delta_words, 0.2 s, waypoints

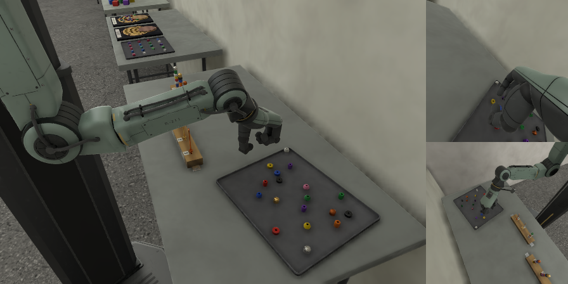R 105 502 624, 1 100 2, 77 -2 63, 12, tips 23 34 129, 23 78 130, 8 52 89, -13 48 79. Base. Camera 594, -2 61 79, 100 3 0

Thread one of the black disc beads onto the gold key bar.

R right 36 down 22 near 31 ccw 3 tipright 1 open 1t500499500i500500500m500500500r500500499 B500500500
